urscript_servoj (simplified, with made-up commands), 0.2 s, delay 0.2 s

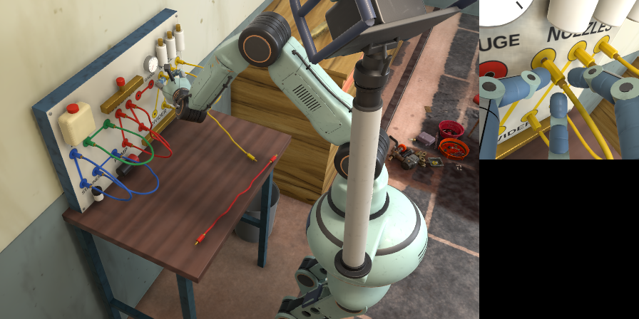R joints -3 35 106 -126 56 -101, 656 -135 1058, 74 -63 -23, -67 -69 -26, 20, tips 0 -18 147, 15 9 146, -16 9 146. Torso joints 289. Base. Camera -132 911 1948, 32 -64 -70, -89 -45 1
servoj([-0.0488, 0.6089, 1.8583, -2.2012, 0.9729, -1.7555])
rq_move(219)
set_thumb([0.000, -0.018, 0.147])
set_index([0.015, 0.009, 0.146])
set_middle([-0.016, 0.009, 0.146])
set_torso([0.289])
set_base([0.000, 0.000, 0.0000])

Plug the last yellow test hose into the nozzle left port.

rq_move(255)
set_index([0.006, 0.003, 0.143])
set_middle([-0.005, 0.003, 0.143])
set_base([0.000, 0.000, 0.0001])
